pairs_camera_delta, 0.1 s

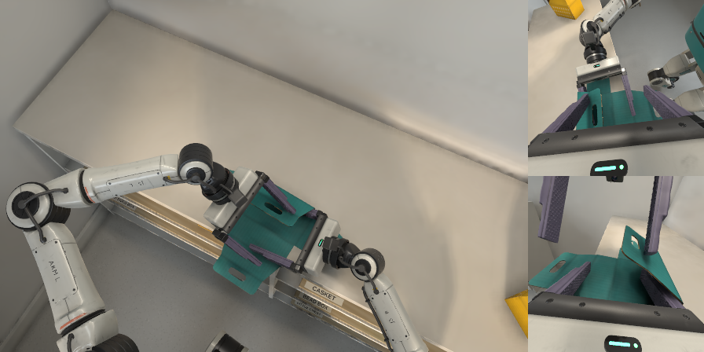R 9 121 1012, -83 -26 50, 47 -81 34, 118. L 19 129 916, 56 59 58, -55 79 -26, 128. Base. Camera 996, 0 -39 -92

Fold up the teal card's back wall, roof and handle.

R: position x=+1 y=+2 z=+5 rotation rx=-0.6 ry=+0.9 rz=-0.6 grip=+1 | L: position x=-26 y=+28 z=+6 rotation rx=+1.5 ry=+7.4 rz=+3.0
